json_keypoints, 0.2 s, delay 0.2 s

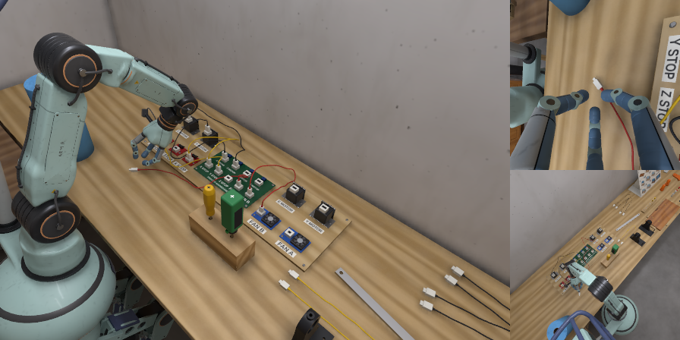R 284 96 922, -49 34 -80, 71 -38 -60, 23, tips 0 -19 147, 17 9 147, -17 9 147. Base. Camera -101 -732 1679, 55 48 -69, 68 -73 4
{"arm": {"points": [343.7, 55.6, 1017.8, 269.3, 104.3, 934.5, 299.5, 88.3, 909.0], "thumb": [0.0, -19.3, 147.0], "index": [16.9, 9.3, 146.7], "middle": [-17.0, 9.5, 146.6]}, "base": [0.0, 0.0, 0.000]}

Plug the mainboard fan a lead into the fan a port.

{"arm": {"points": [351.9, 35.1, 987.4, 272.7, 105.8, 927.3, 293.8, 88.2, 894.2], "thumb": [0.0, -20.1, 147.0], "index": [17.0, 9.3, 146.6], "middle": [-17.3, 9.6, 146.7]}, "base": [0.0, -0.1, 0.000]}
